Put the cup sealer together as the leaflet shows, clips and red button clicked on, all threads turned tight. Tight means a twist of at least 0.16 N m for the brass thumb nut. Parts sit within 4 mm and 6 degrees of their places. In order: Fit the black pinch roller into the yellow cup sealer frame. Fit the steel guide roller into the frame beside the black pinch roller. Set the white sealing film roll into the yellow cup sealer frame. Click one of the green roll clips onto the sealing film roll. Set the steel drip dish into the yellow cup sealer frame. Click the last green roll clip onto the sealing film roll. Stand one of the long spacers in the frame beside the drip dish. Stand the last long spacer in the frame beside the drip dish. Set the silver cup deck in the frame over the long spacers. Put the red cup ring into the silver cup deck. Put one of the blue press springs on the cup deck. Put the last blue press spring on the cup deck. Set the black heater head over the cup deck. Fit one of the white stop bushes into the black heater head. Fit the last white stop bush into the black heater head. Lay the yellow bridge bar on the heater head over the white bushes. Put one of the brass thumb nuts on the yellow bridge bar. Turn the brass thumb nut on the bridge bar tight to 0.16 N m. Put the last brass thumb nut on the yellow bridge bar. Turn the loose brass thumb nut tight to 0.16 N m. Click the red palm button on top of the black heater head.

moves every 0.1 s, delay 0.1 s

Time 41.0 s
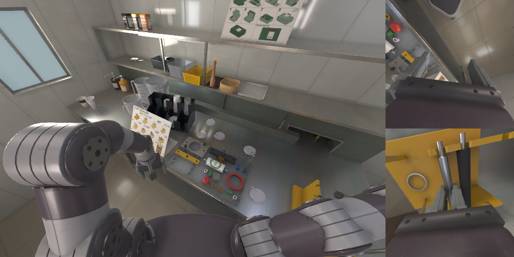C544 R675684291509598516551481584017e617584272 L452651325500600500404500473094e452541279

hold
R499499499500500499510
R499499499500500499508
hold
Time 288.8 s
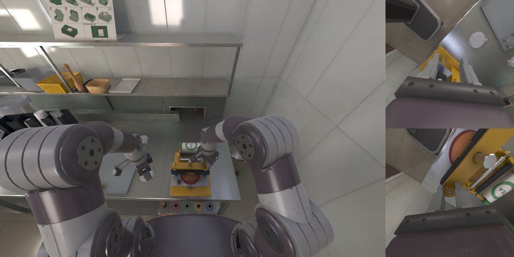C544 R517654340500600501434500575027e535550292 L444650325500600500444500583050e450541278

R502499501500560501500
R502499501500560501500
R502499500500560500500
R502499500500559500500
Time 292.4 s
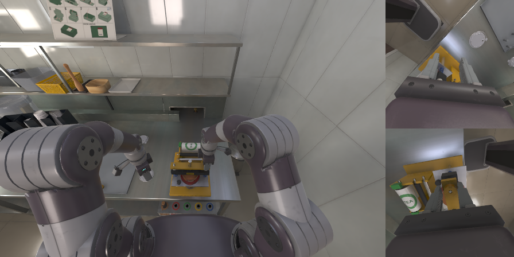C544 R517654340499600500512500401038e535549292 L443650324500600500444501583050e450541278

R500499499501443500500
R500500499500443500500
R501500499500443500462
R501499499501458500500
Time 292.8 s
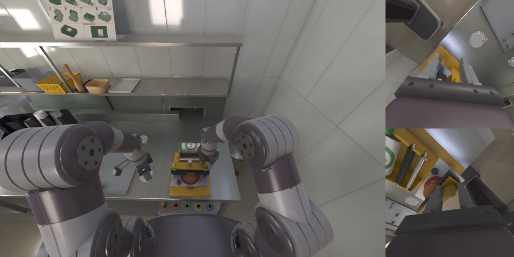C544 R517654340499600501576501435038e534549292 L443650324500600500444501583050e450541278

R501499499501480500500
hold
hold
hold
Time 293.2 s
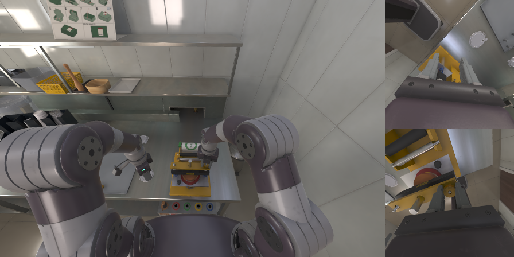C544 R517654340500600501598501478029e535549292 L444650324500600500444501583050e450541278

R501499499500525500500
R501499499500550500500
R501499499500560501500
R500499499500561501500
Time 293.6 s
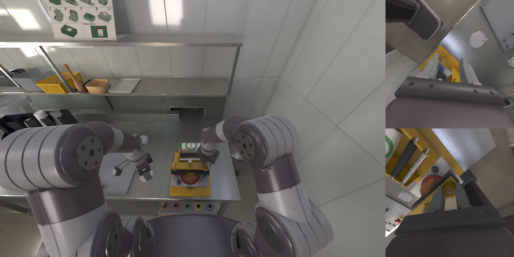C544 R517654340500600501577501436029e534549292 L443650324500600500444501583050e450541278

R500499499500560500500
R500499499500561500500
R500499500499560500500
R500499500499560501500
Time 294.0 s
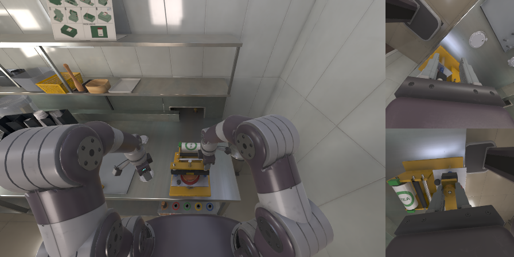C544 R517655340500600501498501400029e534549292 L443650325500600500444500583050e450541278

R500499500500560501500
R500499500500558501500
R500499501500544500500
R500499501500529500500
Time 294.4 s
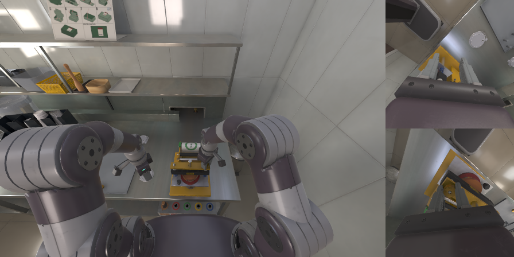C544 R517655340500600501429500429028e534549292 L443650325500600500444500583050e450542278

R500499501500522501500
R500499501500521501500
R500499501500521501500
R501499501500520500500
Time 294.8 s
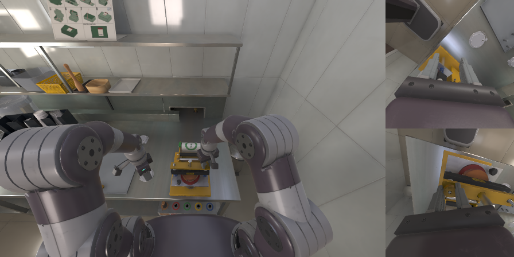C544 R517655340500600501406500465028e534549293 L443650325500600500444500583050e450542278

R501499501500520500500
R501499501500521500500
R501499501501521500500
R501499501501521500500
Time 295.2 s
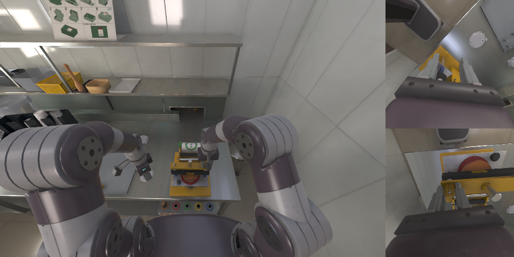C544 R517655340500600500400500495028e534550293 L444650325500600500444500583050e450542278

R501499501500521500500
R501499501500521500500
R501499501500520500500
R501499501501520500500
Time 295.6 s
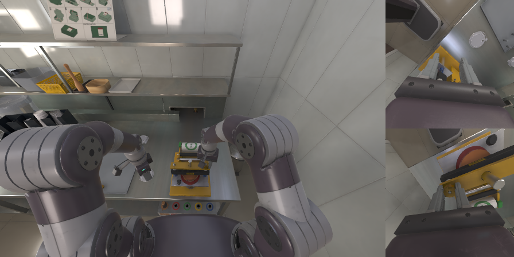C544 R517655340499600500403499526028e534550293 L444650325500600500444500583050e450542278

R501499501501521500500
R501499501500521500500
R501499501500521500500
R501499501500522500500
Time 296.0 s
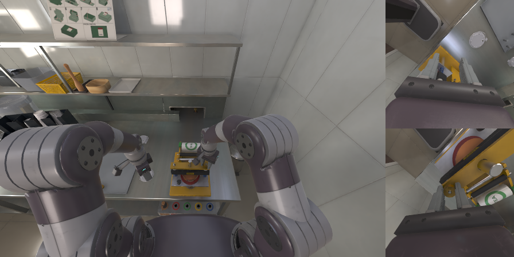C544 R517655340499600500416499554028e534549293 L444650325500600500444500583050e450541278

R502499501501532500500
R502499501500544500500
R502499501500549500500
R502499501500551500500
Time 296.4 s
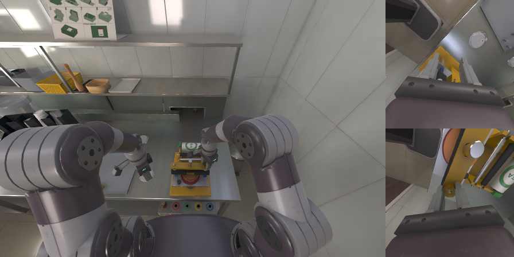C544 R517655340499600500455499589028e535549293 L444650325500600500444501583050e450541278

R502499500500551500500
R502499500500550500500
R502499500500551500500
R502499500500550500500
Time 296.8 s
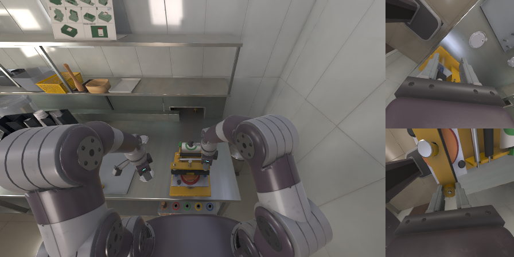C544 R517655340499600501528499596028e535549292 L444650324500600500444501583050e450541278

R502499500500550500500
R502499500500547500500
R502499499500530500500
R502499499500511500500
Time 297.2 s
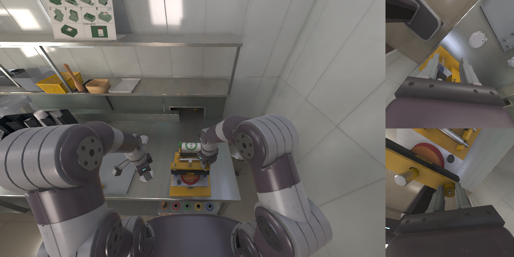C544 R517655340500600501583500555028e535549293 L444650325500600500444501583050e450541278

hold
hold
R501499499500500500510
hold
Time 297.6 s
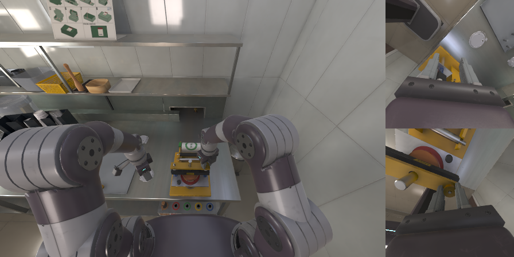C544 R517655340500600501586500552028e535549292 L444650324500600500444501583050e450541278

hold
R501499499
R501499499500495500500
R500499499500475500500
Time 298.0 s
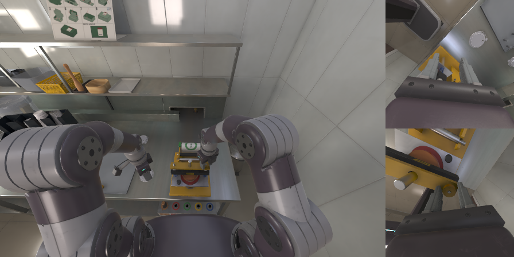C544 R517655340500600501585500552038e534549292 L443650324500600500444501583050e450542278

R500499499500453500500
R500499499500442500500
R501499499500441500500
R501500499500440500500
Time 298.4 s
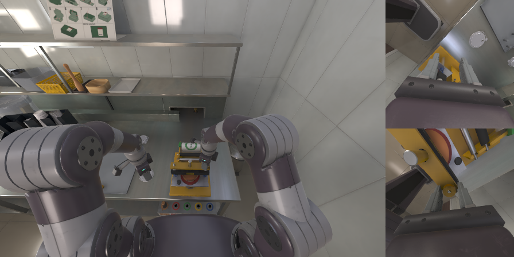C544 R517655340499600501533499594038e534549292 L443650324500600500444501583050e450541278

R501500499500440500500
R500499499501441500500
R500499499501440500500
R500499499500440500500
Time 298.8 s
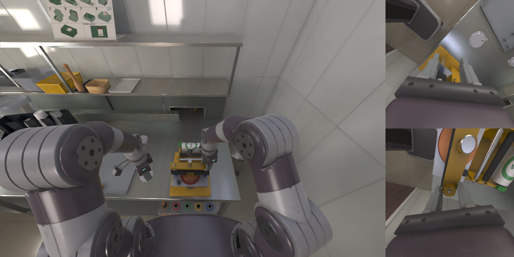C544 R517655340499600501448499586038e534549292 L443650324500600500444501583050e450541278

R501499499500440500500
R501499499500441500500
R501500499500441500500
R500500499501440500500
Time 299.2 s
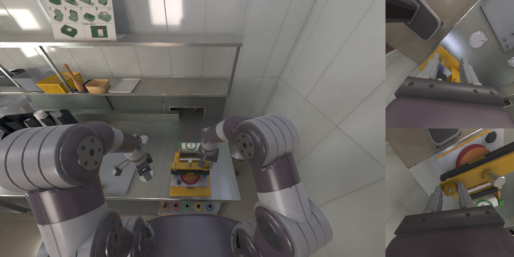C544 R517655340499600501401499515038e534549292 L443650324500600500444501583050e450541278

R500499499501439500500
R500499499501440499500
R501499499500441499500
R501499499500441500500
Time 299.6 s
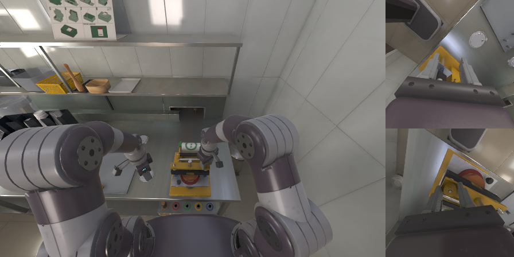C544 R517655340499600501427500432038e534549292 L443650324500600500444501583050e450541278

R500499499500440500500
R500500499501440500500
R500499499501440500500
R501499499501440500500
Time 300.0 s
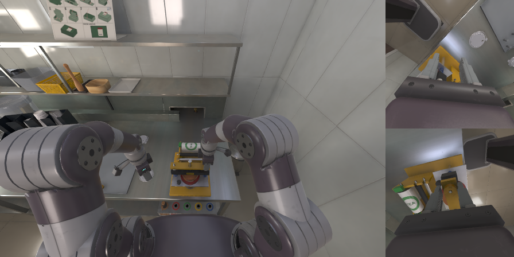C544 R517655340499600501495501400038e534549292 L443650324500600500444501583050e450541278

R501499499500439500500
R501500499500441500500
R500499499501440500500
R500499499501440500500
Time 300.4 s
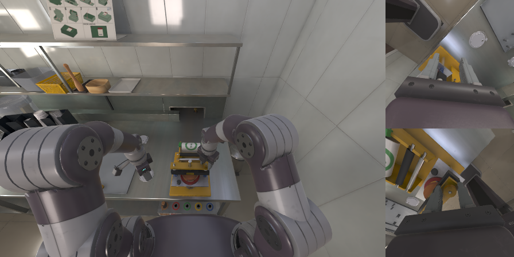C544 R517655340499600500581501441038e534549293 L443650324500600500444501583050e450541278

R500499499501444500462
R501499499501464500500
hold
R501499499500498500500
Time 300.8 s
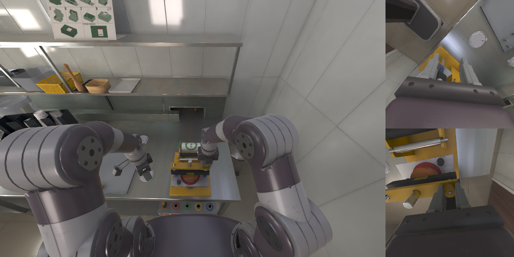C544 R517655340499600501600501502027e535549292 L444650324500600500444501583050e450541278

hold
hold
R501499499500521500500
R501499499500541500500
R501500499500548500500
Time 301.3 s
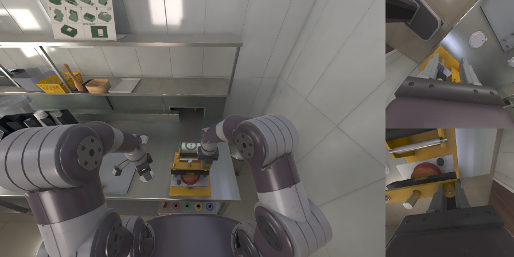C544 R517655340499600501600501492027e535549292 L444650324500600500444501583050e450541278

R501500499500548500500
R500500499500549500500
R500500499499548500500
R500500499499549501500
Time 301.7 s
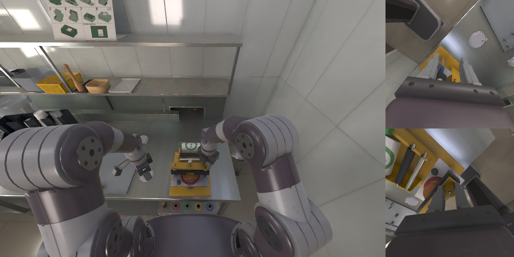C544 R517655340500600501570501428027e534549293 L443650325500600500444500583050e450542278

R500500499499549501500
R500500499499545500500
R500500500500541500500
R500500500499539500500
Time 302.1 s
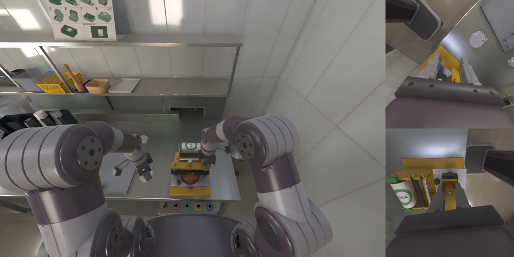C544 R517655340499600501507501400027e534549293 L443650325500600500444500583050e450542278

R500500500499539501500
R500500500500538501500
R500500500500539501500
R500500501500539501500
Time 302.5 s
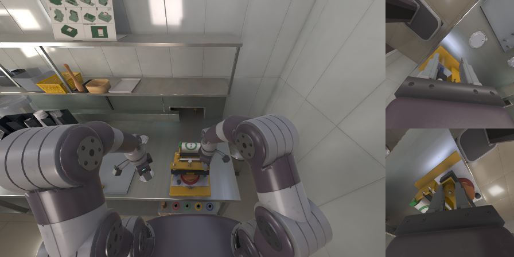C544 R517655340500600501451501413027e534549293 L443650325500600500444500583050e450542278

R500500501500539501500
R500500501500539501500
R500500501500539501500
R500500501500539501500
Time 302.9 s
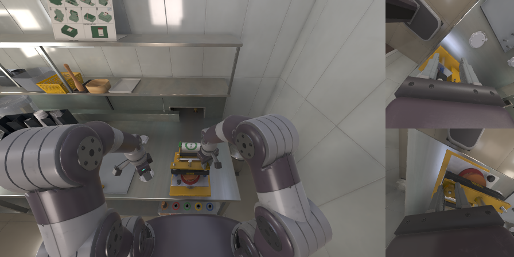C544 R517655340500600501412500453027e534549293 L444650325500600500444500583050e450542278

R500500501500537501500
R501500501500529501500
R501500501500519501500
R501500501500514501500
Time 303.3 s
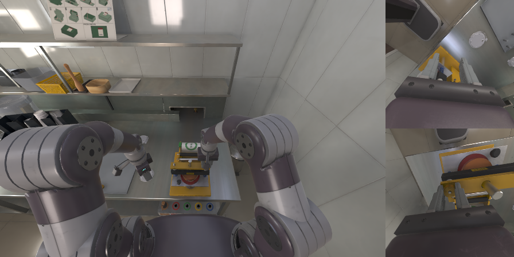C544 R517655340500600501400500502027e534549293 L444650325500600500444500583050e450542278

R501500501500513501500
R501500501500513501500
R501500501500515501500
R501500501500523501500
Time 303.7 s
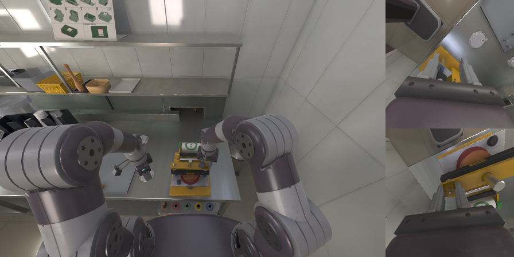C544 R517655340500600501403500523027e534549293 L444650325500600500444500583050e450542278

R501500501500531501500
R501500501500528501500
R502500501500519501500
R502500501500514501500
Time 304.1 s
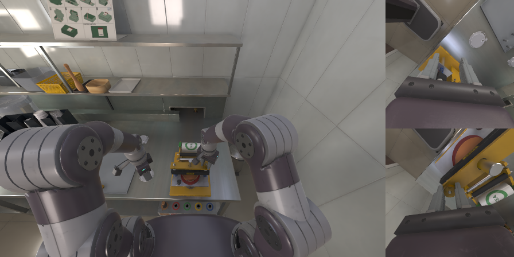C544 R517655340500600500418500557027e534549293 L444650325500600500444500583050e450542278

R502500501501513500500
R502500501501513500500
R502500501501513500500
R502500501501513500500
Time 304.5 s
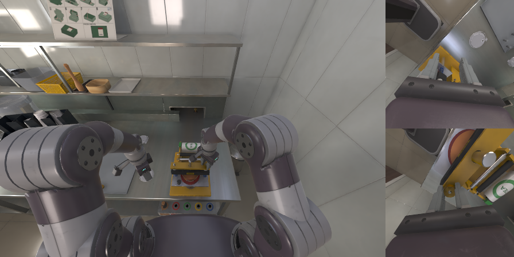C544 R517655340499600500430499572027e534549293 L444650325500600500444500583050e450542278

R502500501500513500500
R502500501500513500500
R502500501501513500500
R502500501500513500500
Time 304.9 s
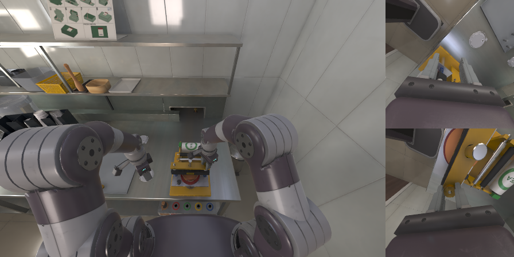C544 R517655340499600500445499584027e534549293 L444650325500600500444500583050e450542278

R502500501500513500500
R502500501500513500500
R502500501500513500500
R502500501500513500500
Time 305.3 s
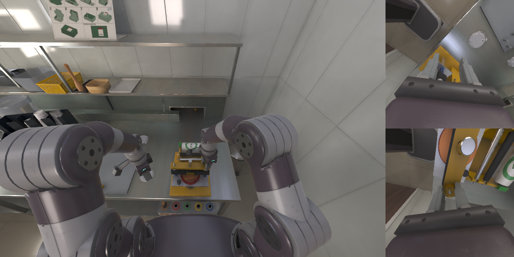C544 R517655340499600500462499593027e534549293 L444650325500600500444500583050e450542278

R502500501500514500500
R501500500500500500500
hold
hold
